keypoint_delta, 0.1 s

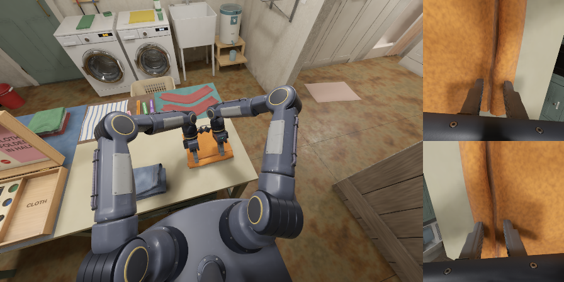R 53 710 411, 15 85 -50, -24 52 82, 28. L -81 711 370, 14 86 -49, 24 -51 -82, 28. Base. Head -16 56. Camera 1556, 0 83 56, 100 0 0

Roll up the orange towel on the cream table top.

R506502483501497496499502504 L505503482502497495499502502 B500500500
